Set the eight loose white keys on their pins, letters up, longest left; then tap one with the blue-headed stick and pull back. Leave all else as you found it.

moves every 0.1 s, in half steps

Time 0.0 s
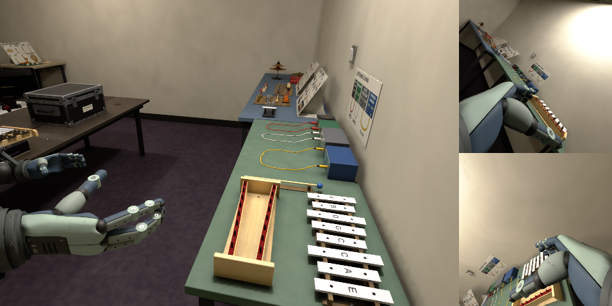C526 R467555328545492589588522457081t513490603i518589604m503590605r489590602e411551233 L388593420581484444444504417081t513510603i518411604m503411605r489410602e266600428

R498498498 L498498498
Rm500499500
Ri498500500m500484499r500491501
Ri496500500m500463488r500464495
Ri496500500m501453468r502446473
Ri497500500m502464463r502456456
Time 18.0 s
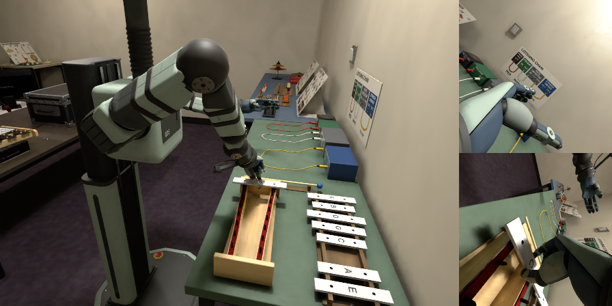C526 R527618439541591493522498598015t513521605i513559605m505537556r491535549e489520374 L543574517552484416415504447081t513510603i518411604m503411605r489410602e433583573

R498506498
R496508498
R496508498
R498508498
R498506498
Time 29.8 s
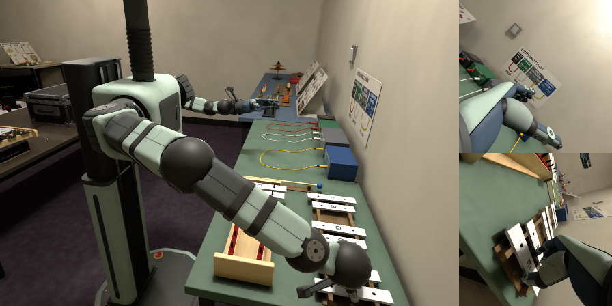C526 R567628349542591495519497598021t512516605i513562605m505537562r491534555e485556349 L543573517552484416415504447081t513510603i518411604m503411605r489410602e433583573

hold
hold
hold
Rt500504500i500496500
Rt500505500i500495500
Rt500505500i500494500
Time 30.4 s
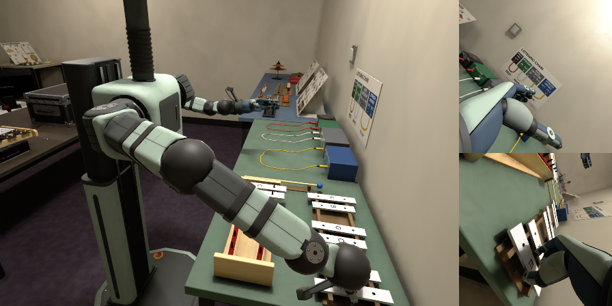C526 R567629349542591494519497598017t512519605i513560606m505537562r491534555e485556349 L543574517552484416415504447081t513510603i518411604m503411605r489410602e433583573

Rt500501500
Rt500504499i500495499
Rt501507498i501493498m500500497r500500497
R498490502
R496476504t501509498i501493498
R491452511t500508499m500500497r500500498
R483428521r500500498
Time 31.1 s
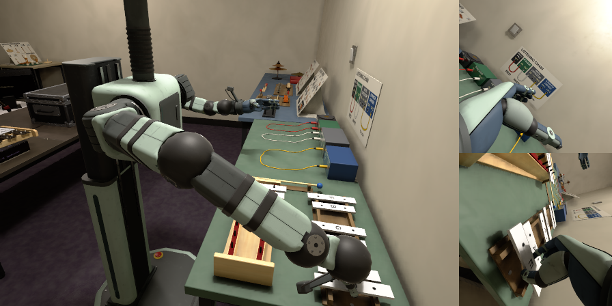C526 R566624350542591494519497598015t513520604i513558605m505537559r491534552e483551349 L543574517552484416415504447081t513510603i518411604m503411605r489410602e433583573

R473424540498502500500m500500497r500500498
R460440559e459418493
R451464573m500500498r500501498
R445484582
R446496584
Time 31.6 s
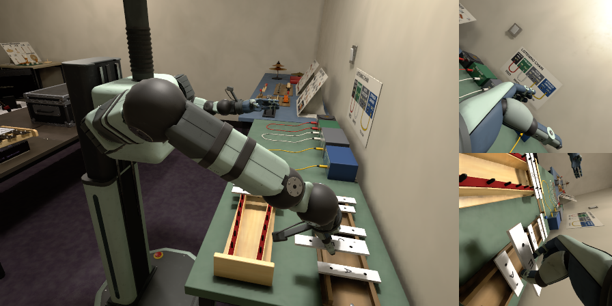C526 R556611367542590494520498598015t513520605i513558605m505537555r491535549e473531347 L543573517552484416415504447081t513510603i518411604m503411605r489410602e433583573

R446500584500500500500
R446500586
R446500586
R446500586
R446500586
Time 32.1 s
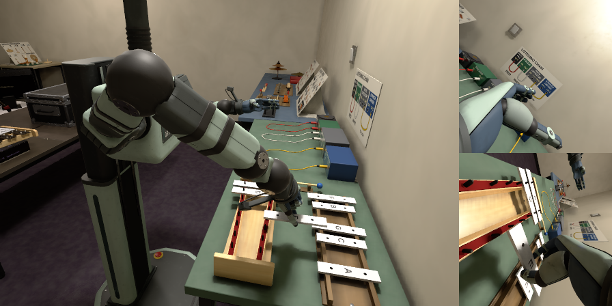C526 R543611388542590494520498598015t513520605i513558605m505537555r491535549e469522349 L543573517552484416415504447081t513510603i518411604m503411605r489410602e433583573

R446498586e501486512
R446500586
R448500586
R448502584
R457508569
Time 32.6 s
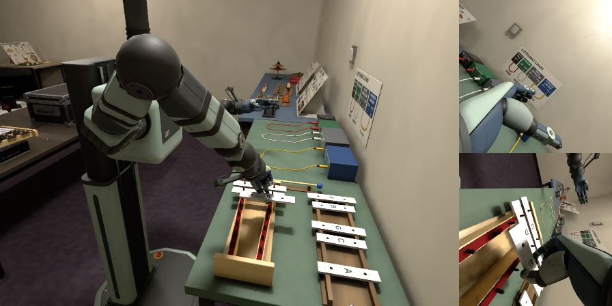C526 R528611414542591493520498598015t513520605i513558605m505537555r491535549e472518355 L543573517552484416415504447081t513510603i518411604m503411605r489410602e433583573

R469514546
R484512525
hold
hold
hold
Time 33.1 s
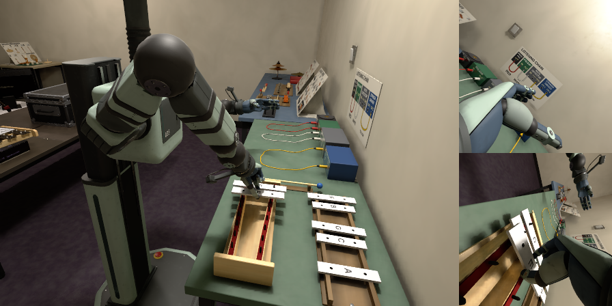C526 R523614420542591494520498598015t513520605i513558605m505537555r491535549e476518358 L543574517552484416415504447081t513510603i518411604m503411605r489410602e433583573

R496500498
R496502498
R496504498
R496506498500500498500
R494506498
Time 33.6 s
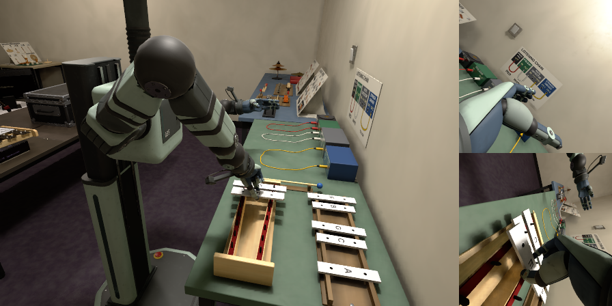C526 R523615420542591494520498598015t513520605i513558605m505537555r491535549e476519358 L543574517552484416415504447081t513510603i518411604m503411605r489410602e433583573

R496508498
R498508498
R498510498
R498510500
R498510500
